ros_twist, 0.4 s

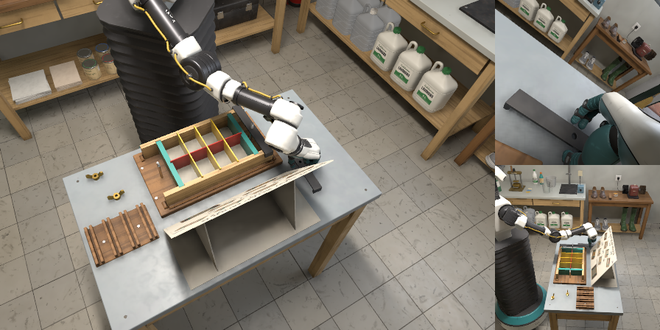R 605 -372 22, 1 0 -100, 74 67 0, 40, tips 15 19 125, 24 74 126, 7 74 125, -10 40 66, -22 39 60. Base. Camera 595 -1061 970, -13 55 -83, 96 29 4

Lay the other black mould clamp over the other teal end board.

twist: {linear: {x: 0.000, y: 0.000, z: 0.000}, angular: {x: 0.00, y: 0.00, z: 0.00}}
gripper: {position: 0.027}
thumb: {thumb_x: 0.000, thumb_y: 0.015, thumb_z: 0.000}
index: {index_x: 0.000, index_y: -0.017, index_z: 0.000}
middle: {middle_x: 0.000, middle_y: -0.014, middle_z: 0.000}
ring: {ring_x: 0.000, ring_y: 0.000, ring_z: 0.000}
little: {little_x: 0.000, little_y: 0.000, little_z: 0.000}
cmd_vel: {linear: {x: 0.000, y: 0.000}, angular: {z: 0.000}}
